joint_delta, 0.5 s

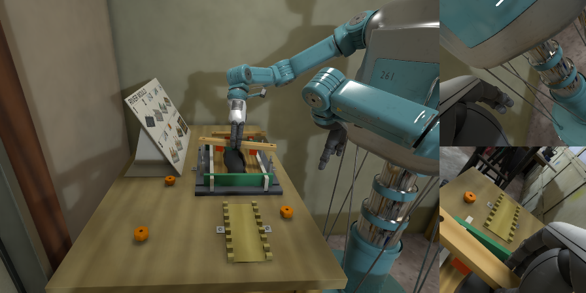R joints 48 41 -47 89 75 -64 -33, 511 -191 121, 1 -1 -100, 46 89 0, 22, tips 15 28 124, 21 64 125, 5 64 125. L joints 56 16 -65 94 91 -97 -78, 327 20 143, 0 0 -100, 86 50 0, 96, tips 15 9 124, 22 -103 125, 4 -103 126. Torso joints 384. Base. Camera 787 473 431, -28 -87 -41, -95 30 2

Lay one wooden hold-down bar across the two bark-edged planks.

R531430476404542471348485t502516495i499490497m500494498 Lt500499500i500500500m500500500 B500500500
